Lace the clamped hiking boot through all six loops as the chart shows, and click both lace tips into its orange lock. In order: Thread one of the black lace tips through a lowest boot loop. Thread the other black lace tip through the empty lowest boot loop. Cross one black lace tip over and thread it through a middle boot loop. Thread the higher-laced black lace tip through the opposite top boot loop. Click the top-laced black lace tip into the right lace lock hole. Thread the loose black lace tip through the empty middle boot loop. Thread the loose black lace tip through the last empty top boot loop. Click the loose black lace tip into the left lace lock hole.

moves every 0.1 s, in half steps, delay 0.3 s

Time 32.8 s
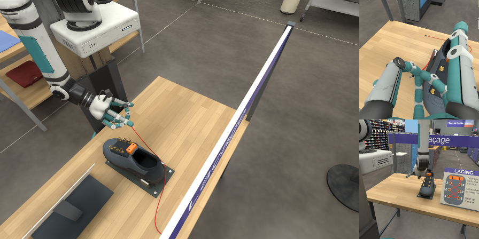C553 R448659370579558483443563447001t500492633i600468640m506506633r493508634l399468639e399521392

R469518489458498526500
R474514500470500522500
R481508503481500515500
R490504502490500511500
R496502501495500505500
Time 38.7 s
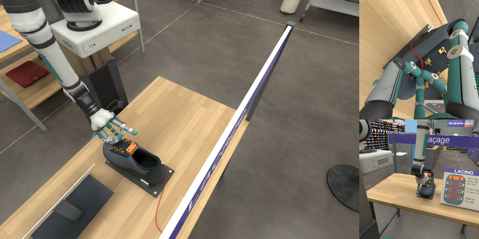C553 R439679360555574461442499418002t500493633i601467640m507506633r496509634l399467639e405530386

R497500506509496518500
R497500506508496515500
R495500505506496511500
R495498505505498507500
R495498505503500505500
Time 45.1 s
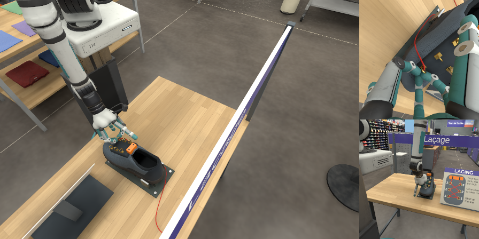C553 R435684363537585462433496426003t500492633i608465633m506508634r493508634l392465634e412529387

R497496504500502498500t500505496i499500500m496495496r505495495l503501502
R493488505503506496500t500506495i499500500m496494495r505494494l506502503
R486476510507512493500i495502503l507502504
R479462515510518487500i493502504m496495495l507502504
R494456527517520482500t500505496m496495495r504495495l506502503
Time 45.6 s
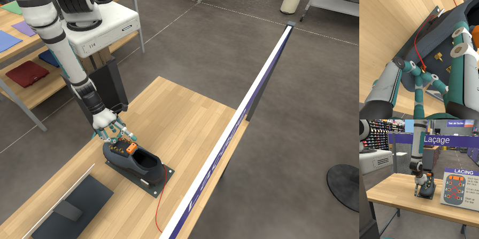C553 R435683363537585462433496426003t500492633i600467639m506508634r493508634l400468639e411528387

R524456540526518478500t500506495i494502503r505494494
R557468547534510477500t500505496i494502503r505495495l503501502
R583480551535502481500t500506496
R593486551533496485500t500506495r505494494l501500501
R597488554532492489500m496494494
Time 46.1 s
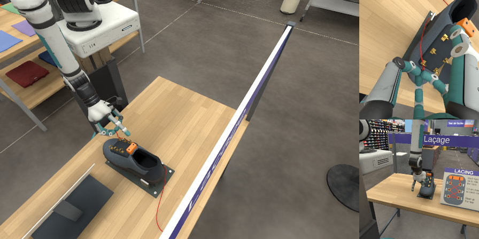C553 R433675368541585466424511436003t500492633i595469642m506508634r493508634l408470644e408520394

R597488552531490495500t500506495
R597490552530488501500
R597490552526488504500
R597488554523488506500
R597488554521488509500
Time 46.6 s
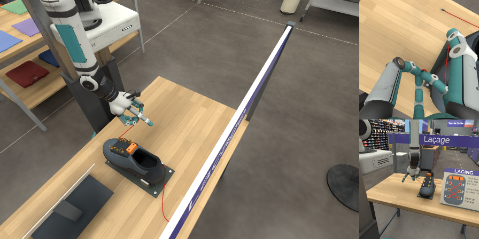C553 R459671383552585496428541444003t500492633i589471645m506509634r493508634l410471645e422517400

R597488554517488511500
R597488554512490512500
R597488554508492513500
R597488554504494515500
R597488554502496514500
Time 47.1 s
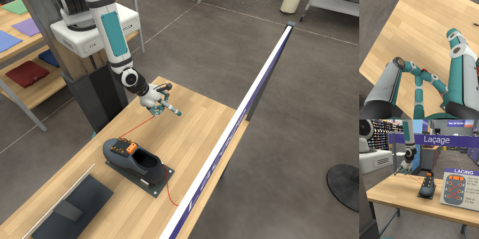C553 R486668398545588518431547445003t500492633i589471645m506509634r493508634l410471645e440516410

R597488554498498514500
R597488552494500511500
R584498546492508511500
R562520530492518515500
R539538510493526519500
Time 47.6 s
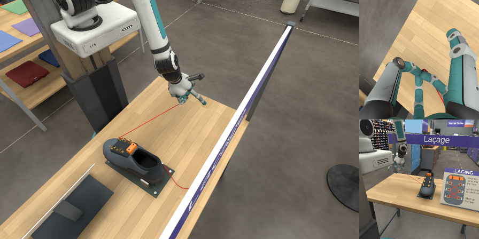C553 R512666412530592523427538443003t500492633i589471645m506509634r493508634l410471645e454517424

R500562484495534521500
R467580464494540523500t500504496m497495496r504495495
R452588456494542523500t500505496m496495496r505494495
R452586456493542519500
R456580461491540517500t500506495m496494495r505493494
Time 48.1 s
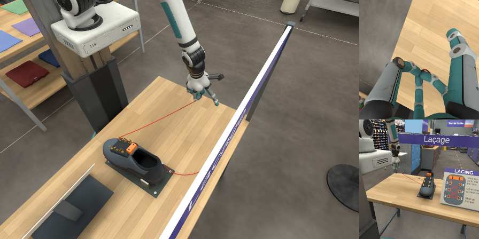C553 R526674418518598512413521455003t500492633i589471645m506508633r494508634l410471645e466526431

R461572466490534513500
R471562481493524509500
R480552497495516505500
R490540513
R492530523t500505497m497495496r504495496
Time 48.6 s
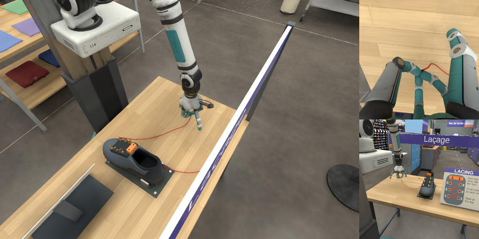C553 R515697406503600502401503488003t500492633i589471645m506508633r494508634l410471645e473542424

R496516524
R497506518
R496502512500500500500r504495495
Rt500505496m496495496r505494495
Rt500506495m496494495r505494494
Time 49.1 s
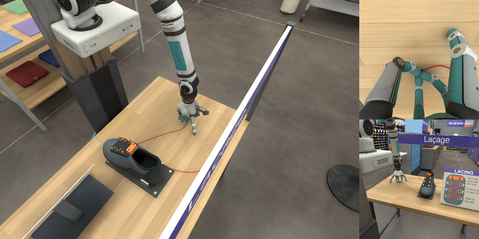C553 R512707409501600500400501496003t500492633i590471645m506508634r494508634l410471645e477550425

Rr505493494
hold
hold
hold
R498498500500500498500
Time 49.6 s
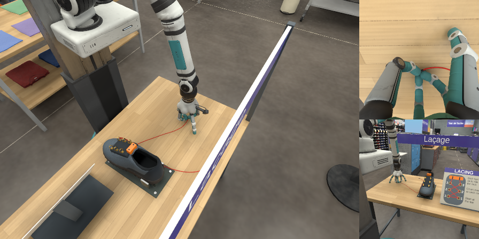C553 R512707410501600500400501496003t500492633i591471644m506508634r494508634l411470645e477550425

hold
hold
hold
R498498500500500498500
hold
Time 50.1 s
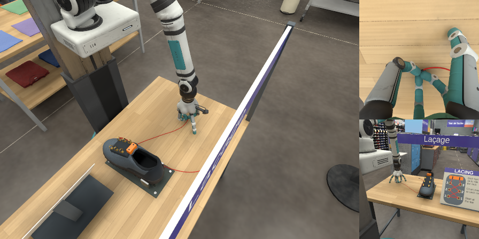C553 R512707410502600501400502496003t500492633i591471644m506508634r494508634l410471645e477550425

hold
hold
R498498500500500502500t500505496m497496496r504495495
Rt500501499i499500500m500499499r501499499
Rt500499500i501500500m501500500r499500500
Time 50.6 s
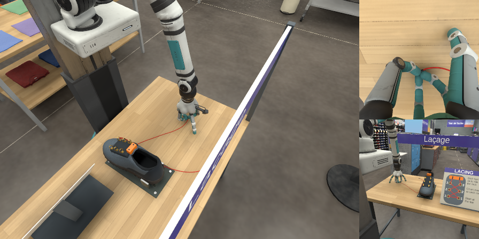C553 R512707410503600501400503496003t500492633i591471644m506508634r494508634l410471645e477549425

Ri501500500m501501500r499501500
Rt500499500m501501500r499501500
Rt500498500i499500500m500502500r500502500
Rt500496500m501503500r498503500
Rt500494500i508497495m502504499r498504499l492497495
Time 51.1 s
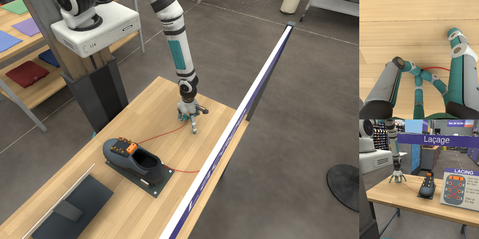C553 R512707410502600500400502496004t500491633i591471644m507508634r493508634l410471645e477549425

Ri512496493m501502499l489496494
Ri517494489l480494486
Ri514495490r500500499l485496490
Ri510497492l489497491
Ri506498495l494498495
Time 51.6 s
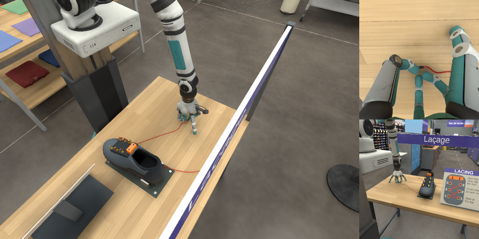C553 R512707410502600500400502496014t500486633i597469641m509512633r491512634l405469642e477549425

hold
Rl498499498
hold
hold
hold
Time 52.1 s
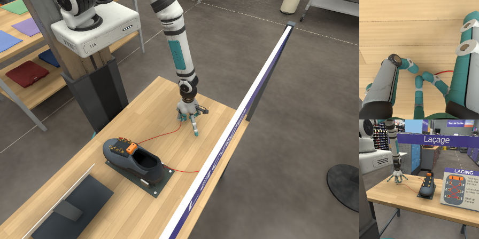C553 R512707410502600500400502496014t500485633i612463630m509512633r491512633l388464630e477550425

hold
hold
hold
hold
hold
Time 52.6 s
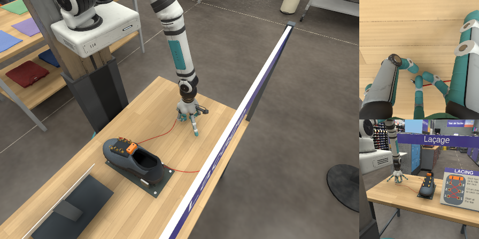C553 R512707410502600500400502496014t500485633i612463629m509512633r491512633l388463629e477549425

hold
hold
hold
hold
hold
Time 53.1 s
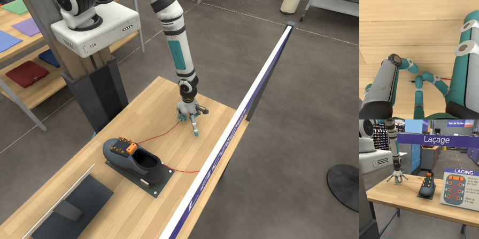C553 R512707410502600500400502496014t500485633i612463629m509512633r491512633l388463629e477549425

hold
hold
hold
hold
hold
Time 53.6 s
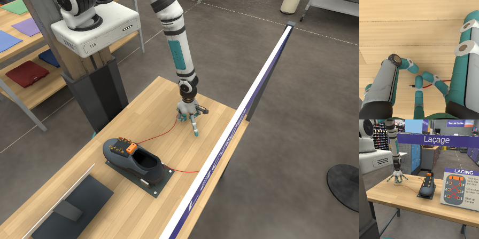C553 R512707410502600500400502496014t500485633i612463629m509512633r491512633l388463629e477549425

hold
hold
hold
hold
hold
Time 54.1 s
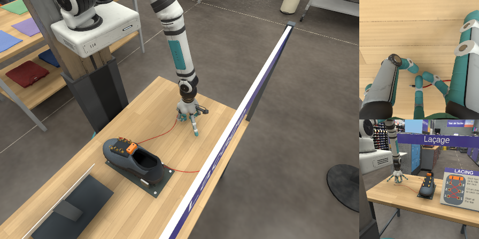C553 R512707410502600500400502496014t500485633i612463629m509512633r491512633l388463629e477549425

hold
hold
hold
hold
hold
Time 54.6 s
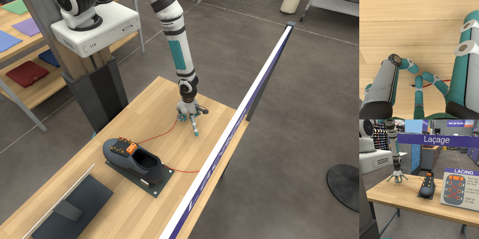C553 R512707410502600500400502496014t500485633i612463629m509512633r491512633l388463629e477549425

hold
hold
hold
hold
hold
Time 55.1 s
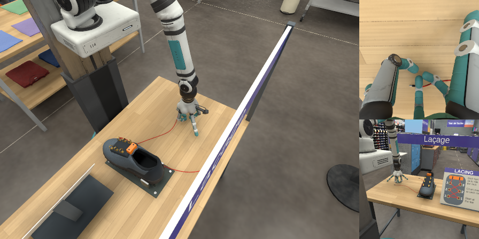C553 R512707410502600500400502496014t500485633i612463629m509512633r491512633l388463629e477549425

hold
hold
hold
hold
hold
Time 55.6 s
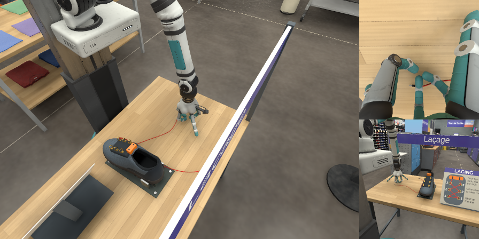C553 R512707410502600500400502496014t500485633i612463629m509512633r491512633l388463629e477549425

hold
hold
hold
hold
hold
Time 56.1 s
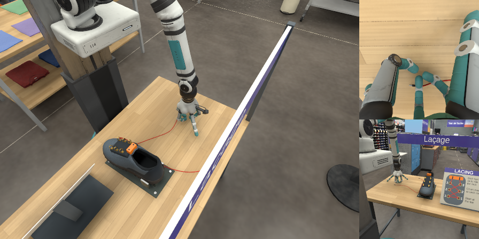C553 R512707410502600500400502496014t500485633i612463629m509512633r491512633l388463629e477549425

hold
hold
hold
hold
hold
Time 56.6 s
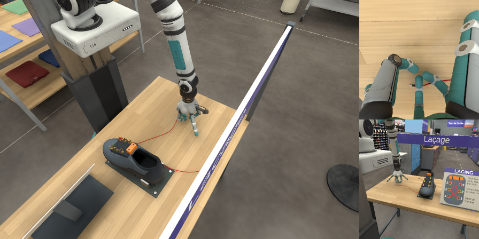C553 R512707410502600500400502496014t500485633i612463629m509512633r491512633l388463629e477549425

hold
hold
hold
hold
hold
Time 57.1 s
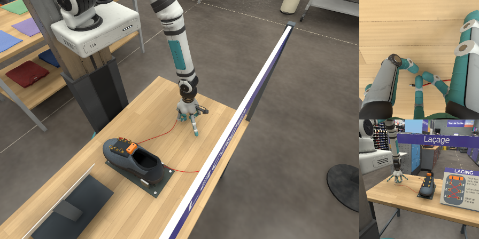C553 R512707410502600500400502496014t500485633i612463629m509512633r491512633l388463629e477549425

hold
hold
hold
hold
hold
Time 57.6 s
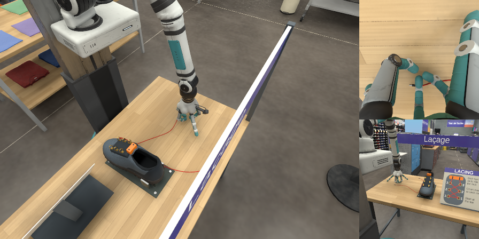C553 R512707410502600500400502496014t500485633i612463629m509512633r491512633l388463629e477549425

hold
hold
hold
hold
hold
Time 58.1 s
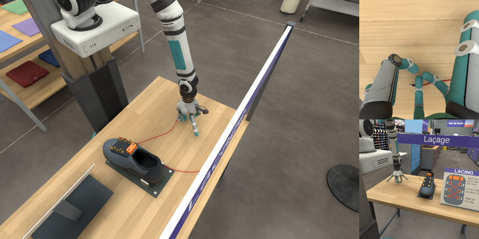C553 R512707410502600500400502496014t500485633i612463629m509512633r491512633l388463629e477549425

hold
hold
hold
hold
hold
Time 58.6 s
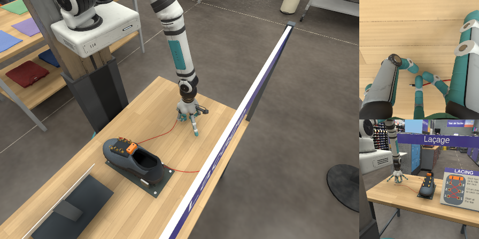C553 R512707410502600500400502496014t500485633i612463629m509512633r491512633l388463629e477549425

hold
hold
hold
hold
hold
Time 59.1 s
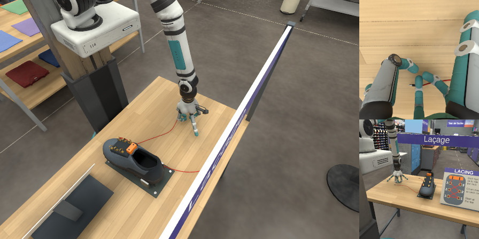C553 R512707410502600500400502496014t500485633i612463629m509512633r491512633l388463629e477549425

hold
hold
hold
hold
hold
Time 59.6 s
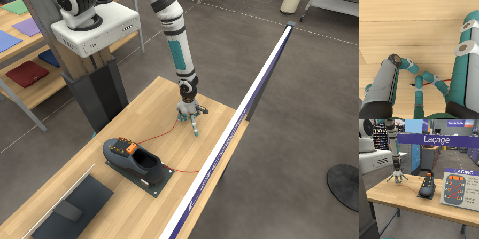C553 R512707410502600500400502496014t500485633i612463629m509512633r491512633l388463629e477549425

hold
hold
hold
hold
hold
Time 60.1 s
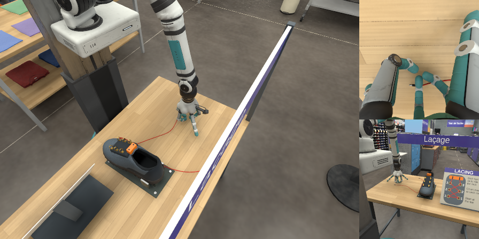C553 R512707410502600500400502496014t500485633i612463629m509512633r491512633l388463629e477549425

hold
hold
hold
hold
hold
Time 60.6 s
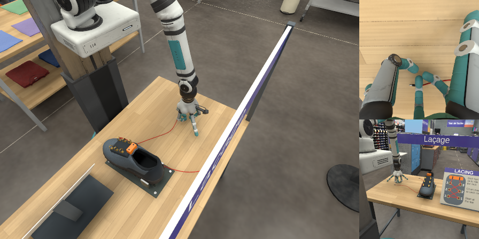C553 R512707410502600500400502496014t500485633i612463629m509512633r491512633l388463629e477549425

R498492500500500502500
R498484500499500504500
R500466498
R501450496500498502500
R507436483500488500500
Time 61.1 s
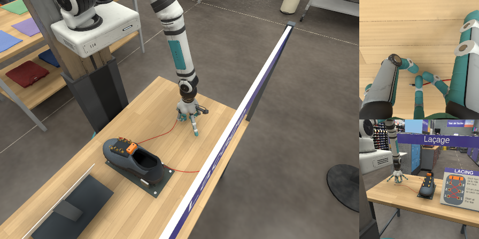C553 R512707410501600500400501496014t500485633i612463629m509512633r491512633l388463629e477549425

R511434465500472500500
R518452438502444502500
R521478418502422502500
R522492408502412502500
R522494408502410500500
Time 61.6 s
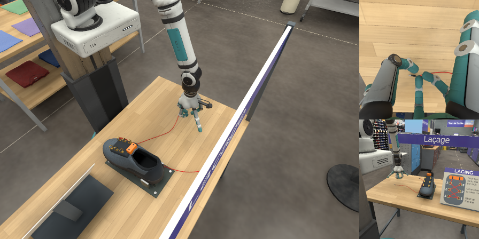C553 R514694407500600500401500486014t500485633i612463630m509512633r491512633l388463629e473540426

R520496408502408500500
R520496410502408500500
R520502412500408498500
R520508412501408496500
R518516412502408498500
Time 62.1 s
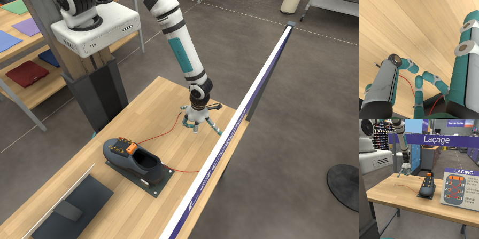C553 R521691383498600501441499419014t500485633i612463630m509512633r491512633l388463629e470546415

R518520412500406498500
R517522416499410496500
R514520421499416496500
R512516433499426496500
R510512447497440495500
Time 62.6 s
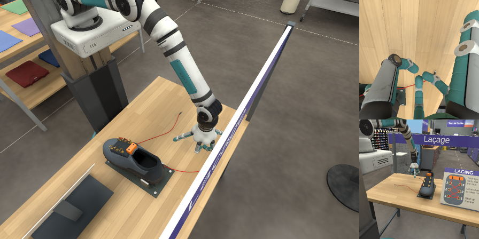C553 R527694359498600501524501403014t500485633i612463630m509512633r491512633l388463629e469562405

R506508462497458495500
R502506476498474498500
R500502488498486500500
hold
hold
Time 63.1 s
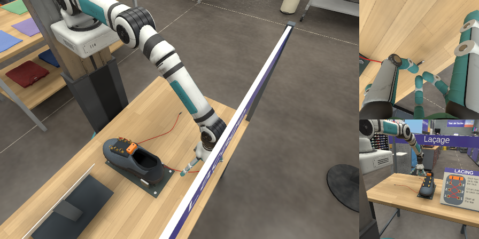C553 R531698342501600500576499435014t500485633i612463630m509512633r491512633l388463629e466579400

hold
hold
hold
hold
R496498499
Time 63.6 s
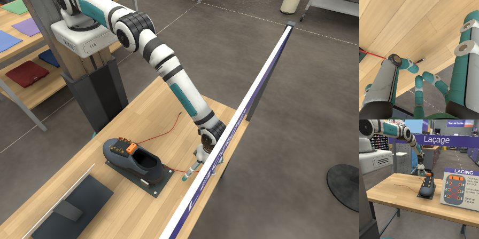C553 R531699341501600499580498439014t500485633i612463630m509512633r491512633l388463629e466582400

hold
hold
hold
hold
hold
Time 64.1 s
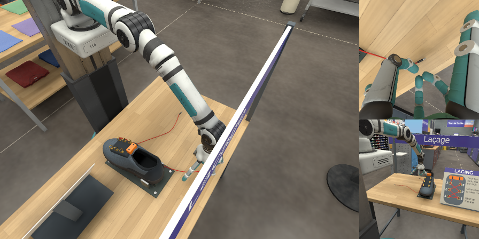C553 R531699340501600499579498439014t500485633i612463630m509512633r491512633l388463629e466582400

hold
hold
hold
hold
hold
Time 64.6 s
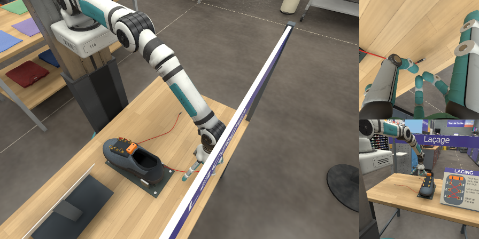C553 R531699340501600499579498439014t500485633i612463630m509512633r491512633l388463629e466582400

hold
hold
R498504502502502500500
R496510501502506500500
R493520503502510500500
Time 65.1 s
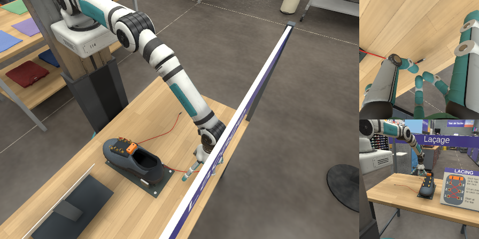C553 R531699340501600499579498439014t500485633i612463630m509512633r491512633l388463629e466582400

R493526503500514500500
R493530503500512500500
R498526502500508500500
R498522502
R498516502500500500500
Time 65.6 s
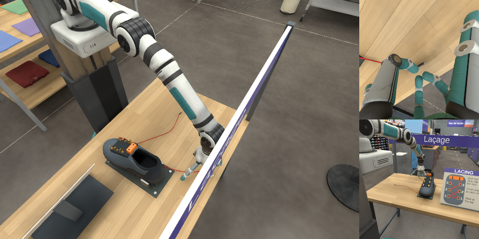C553 R530704341501600500575500434014t500485633i612463630m509512633r491512633l388463629e466587400

R496508499
hold
hold
hold
hold
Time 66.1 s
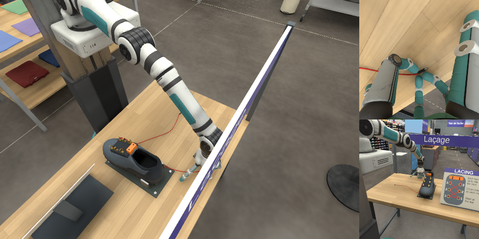C553 R530709341500600500573500431014t500485633i612463630m509512633r491512633l388463629e465595401

hold
hold
hold
hold
Rt500501500m500499500r501500500
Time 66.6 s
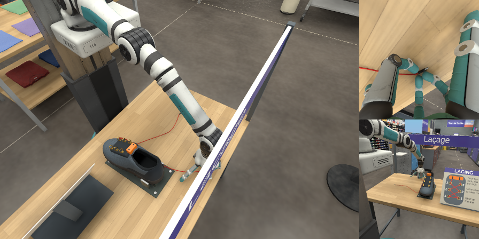C553 R530709341500600500573500431014t500485633i612463630m509512633r491512633l388463629e465595401

Rt500504500m497496500r503497500
Rt500505500m497495500r503496500
Rt500505500m497495500r503496500
Rt500506499m496495499r503495499
Rt500506500m495495501r504496500
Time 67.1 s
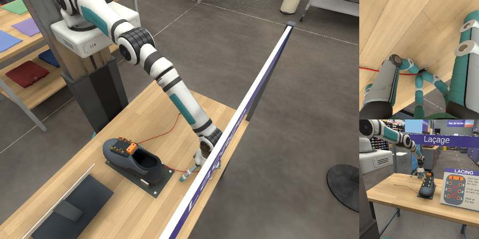C553 R530709341500600500573500431011t500487633i612463630m508511633r492511633l388463629e465595401

Rt500500499m498499499r504495501
R498498502r505495501
Rr506494499
Rr504497498
Rt500503498m496497497r503498496l501500501
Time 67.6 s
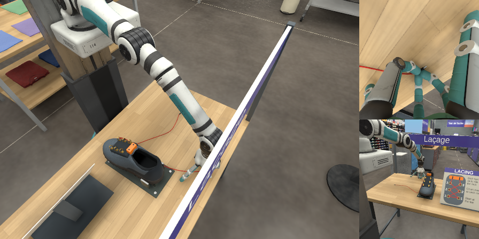C553 R530709341500600500573500431002t500491634i612463630m506507635r494506635l388463629e465595401

Rt500504498i497501503m495496497r503499496l506502505
Ri495502505m495496496
Ri494502505m496496497l506502505
Rm496497497l506502505
Rl505502504
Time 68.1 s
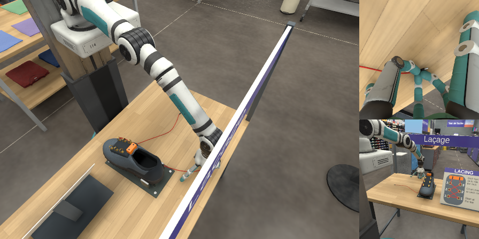C553 R530709341500600500573500431001t500490633i611464631m507507634r495504635l390464632e465595401

Ri497501502
Ri496501503
Rt500502498i498501501m497498497r503499497l501500501
Rt500499499i503499497m499501498r500503498l496499497
Rt500496499i506498496m501504498r497508499l493498494
Rt500495500i508498494m502505499r496508500l492497493
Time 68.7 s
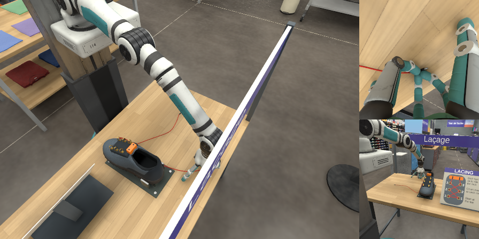C553 R530709341500600500573500431001t500490633i604466636m507507634r495504635l396466637e465595401

Ri506498495r498506499
Ri504499497
Rr500501499
hold
hold
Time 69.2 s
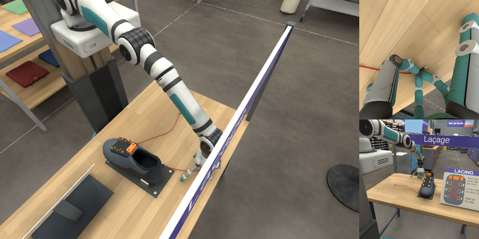C553 R530709341500600500573500431011t500486632i610464632m508511633r492510634l390464631e465595401

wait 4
Rt500502500m499498500r501498500
Rt500505500m497496500r503496500
Rt500505500m497496500
Rt500505500m497495500r503496500
Rt500505500m496495500r503496500
Rt500505500m496495501r504495501
Rt500500499m499499498r505495501
